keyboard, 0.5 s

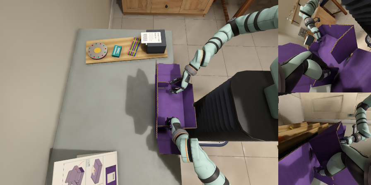R 179 697 281, -72 69 2, -3 0 -100, 29, tips 13 19 105, 18 61 105, 4 60 105. L 142 679 70, -28 96 1, -3 0 -100, 0, tips 13 -33 103, 16 -43 105, 4 -43 104. Base. Camera 1533, 0 94 33, 100 0 0

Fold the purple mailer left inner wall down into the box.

R> a26 f11 w1 x25 thumb 1 17 -6 index -1 -10 -2 middle 0 -5 -1
